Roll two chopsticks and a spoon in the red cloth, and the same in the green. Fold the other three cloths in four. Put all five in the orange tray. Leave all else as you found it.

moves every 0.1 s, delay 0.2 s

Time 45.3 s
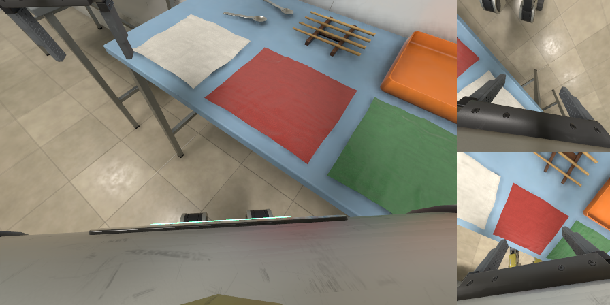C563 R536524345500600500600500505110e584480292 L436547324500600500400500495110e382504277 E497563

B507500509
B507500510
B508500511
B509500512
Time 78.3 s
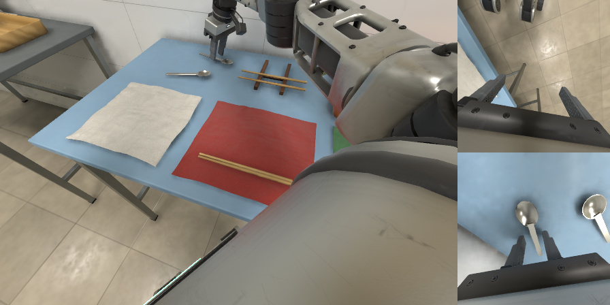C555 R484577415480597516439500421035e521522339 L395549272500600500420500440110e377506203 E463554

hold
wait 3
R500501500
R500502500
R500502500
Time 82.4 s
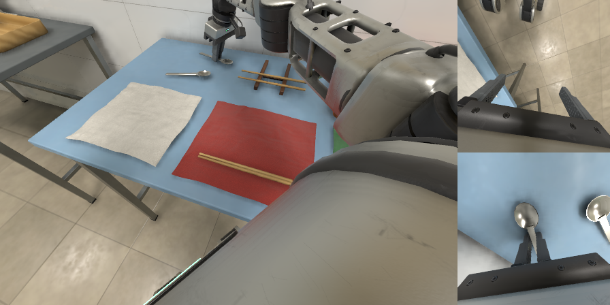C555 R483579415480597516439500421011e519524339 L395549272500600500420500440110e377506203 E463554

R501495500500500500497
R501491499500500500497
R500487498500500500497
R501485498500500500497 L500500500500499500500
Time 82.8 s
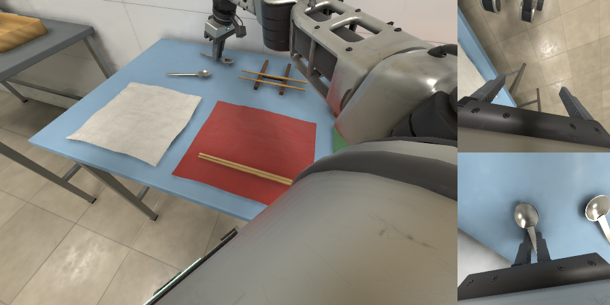C555 R484578415480597516439500421011e520524339 L395549272500600500420500440110e377506203 E463554

R501483497500500500497 L500500500500496500500
R501482494500500500497 L498500498500493500500
R500481488500500500497 L496500496500489500500
R500481481500500500497 L493501493500485500500
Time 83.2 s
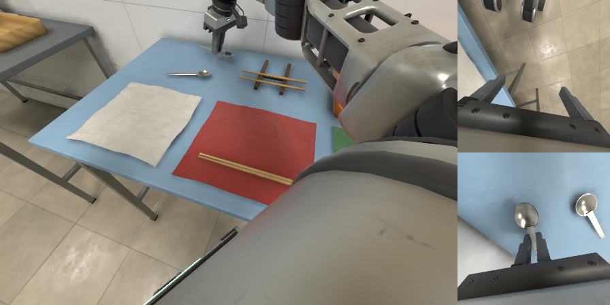C555 R484572414480597516439500421011e525519340 L395549272500600500423500437110e377506203 E463554

R500480474500500500497 L491501490500483500500
R499481468500500500497 L489501488500483500500
R499483464499500500497 L489501487500484500500
R499487463499499500497 L489501487500484500500
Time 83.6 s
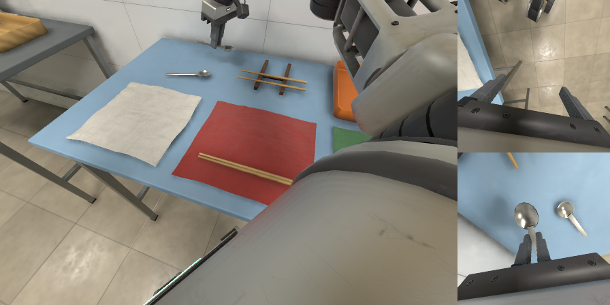C555 R484563405480597516439501421011e539512340 L392550269500600500438500421110e377507200 E463554

R498491464499498500497 L489501487500484500500
R497494466500496500497 L490501488500485500492
R496498467500490500497 L492501489500486500500
R495499468499485500497 L493500490500486500486
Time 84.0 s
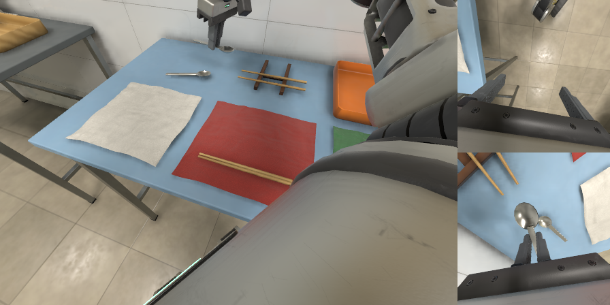C555 R483558388479597516441501419011e553507338 L387550262500600500461500408110e376509192 E463554

R493500468499483500504 L493501491499487500500
R491500468499483500500 L492501490499487500493
R488500468500484500500e504497498 L493501490500487500500
R486500467500484500500e500496499 L493501490500487500493
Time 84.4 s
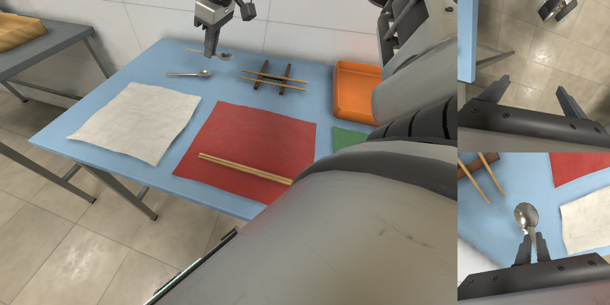C555 R480558374476597510461500408011e558508337 L384551258500600500481500402089e377510188 E463554

R483500466500484500500e497497500 L493501490500487500500
R482501467499483500500e494497501 L493501490500487500494
R480500466499483500500 L494501490500487500500
R478500465500484500500 L494501490500487500493
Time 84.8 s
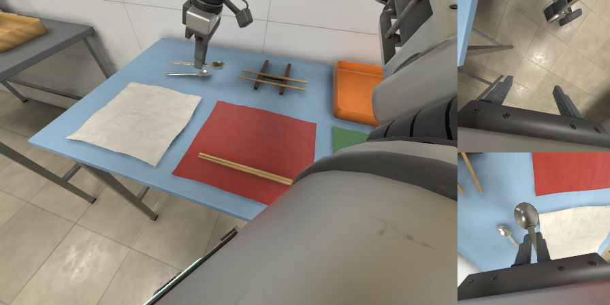C555 R475558362475597505482501402011e558506336 L381551254500600500498500400076e377511184 E463554

R476500465500484500500 L493502490500487500500
R474500465500484500500 L493501490500487500494
R472500465499484500500 L494501490500487500500
R471500464499484500500 L495501490500487500493
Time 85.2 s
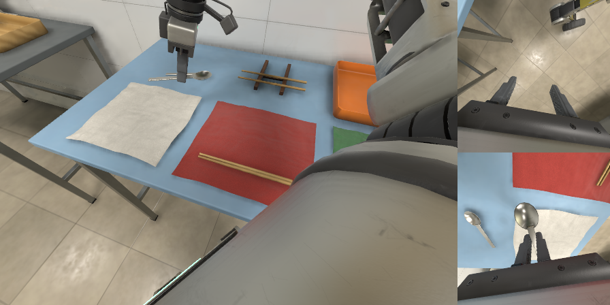C555 R465558347474597499506500400011e552505337 L378552250500600500517500402063e378513180 E463554

R470500464500483501500 L495501490500487500500
R468500463500483501500e467494499 L495501490500487500493
R467500463500484500500 L495501490500487500500
R466499463500484500500 L495502490499487500494
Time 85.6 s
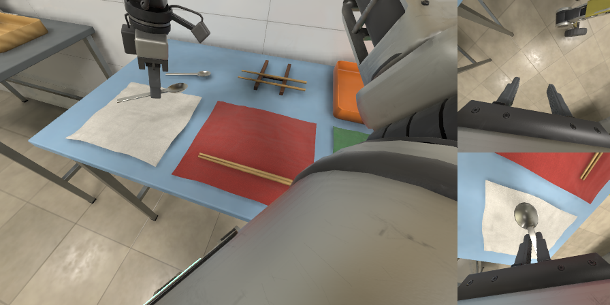C555 R452558331475597492531500405011e540504339 L376552246500600500536500407049e379514176 E463554

R465500461500484500500 L495502490499487500500
R466500464500485500500 L496501490500488500497
R472500471500488501500 L497501492500491500500
R482500481499492501500 L498500495500494501500
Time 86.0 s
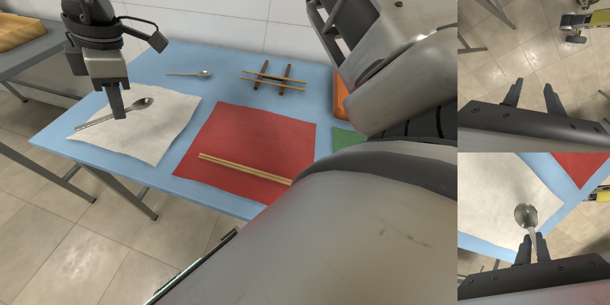C555 R437558315478597487552500415011e522503336 L374553241500600500554500416040e380516172 E463554

R492500492
L500500500500499500500
R500500500
L500500500
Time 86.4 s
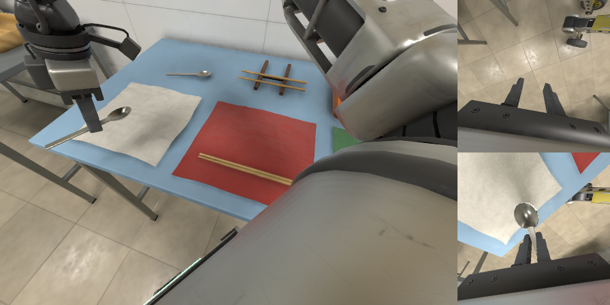C555 R431558308479596484560500420011e512504334 L373553240500600500560500420040e381517170 E463554

B500500499
B499500494
B498500485
B496500475
R501500501 L500500501 B494500465
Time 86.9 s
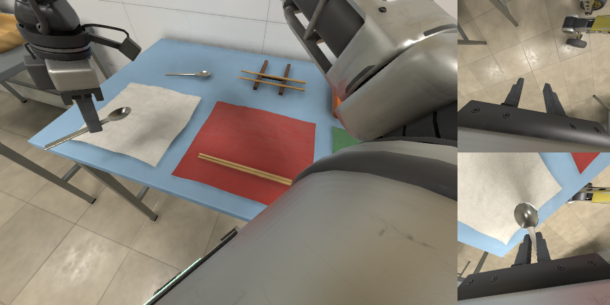C555 R431558308479596484560500420011e513504334 L373553240500600500560500420040e381517170 E463554

B493500456
L501500501 B492501448
B491501441
B490501434
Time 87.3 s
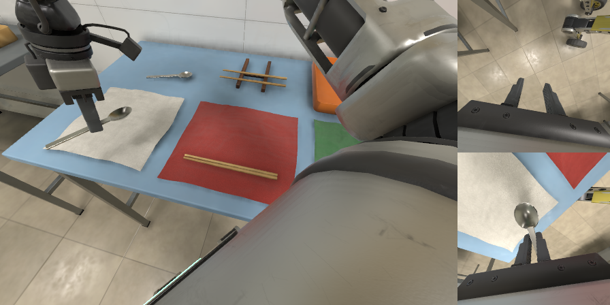C555 R431558308479596484560500420011e513504334 L373553240500600500560500420040e381517170 E463554

B489500429
R501500501 L500500501 B489500425
B488501421
B488501419
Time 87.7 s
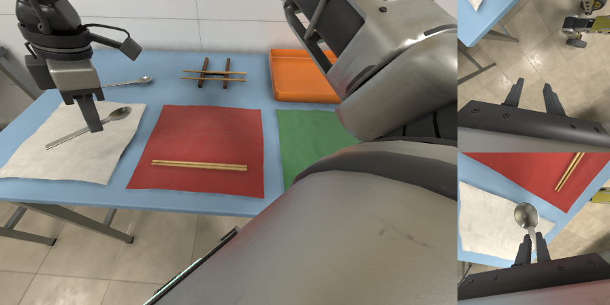C555 R431558308479596484560500420011e513504334 L373553240500600500560500420040e381517170 E463554

B487501418
B488501419
B488501420
B488501423
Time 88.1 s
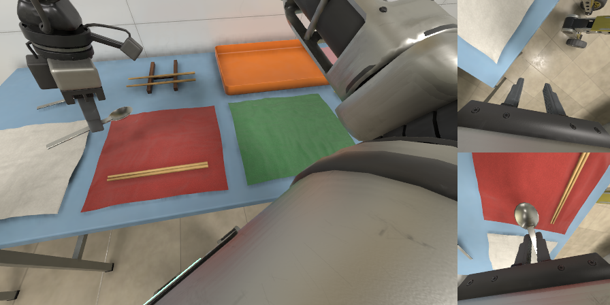C555 R431558308479596484560500420011e517504333 L373553240500600500560500420040e380516174 E463554

B489501426
B490501431
R499500500501500499500 B490501437
B491500445
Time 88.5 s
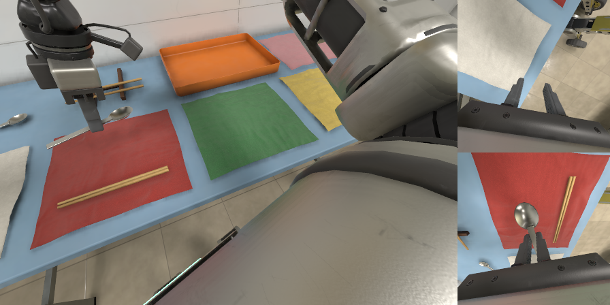C555 R431558308479596484560500420011e516504333 L373553240500600500560500420040e380517173 E463554

L500500499 B493500452
B494500461
L499500499 B495500470
R499499499 B497500479
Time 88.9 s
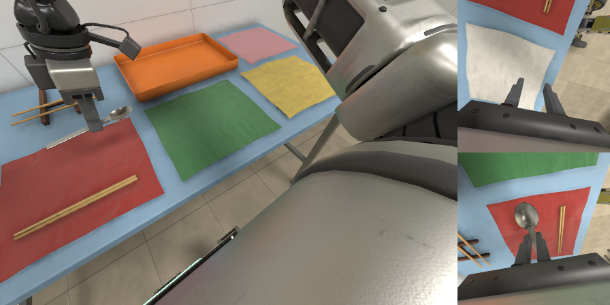C555 R431558308480597485560500420011e512503334 L373553240500600500560500420040e381517171 E463554

B499500489
R499500499 L500500499
hold
hold
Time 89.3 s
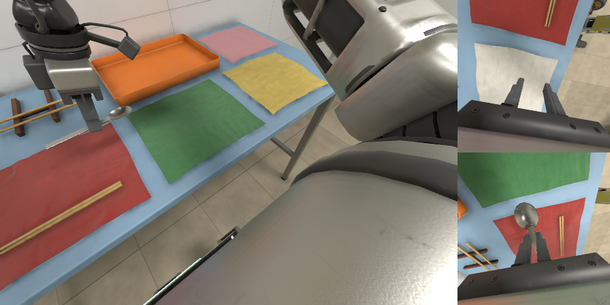C555 R431558308480597484560500420011e512503334 L373553240500600500560500420040e381517170 E463554

hold
E502499
E519497
E548492
E582487
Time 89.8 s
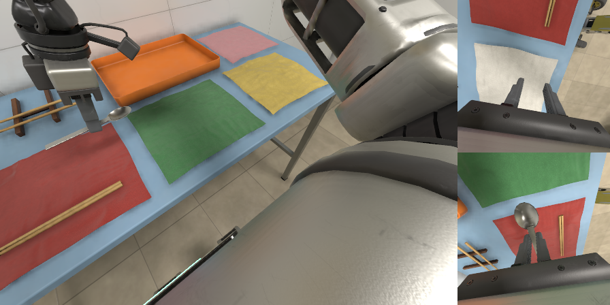C555 R431558308480597485560500420011e512503334 L373553240500600500560500420040e381517170 E463554

E607484
E614483
E600485
E569489
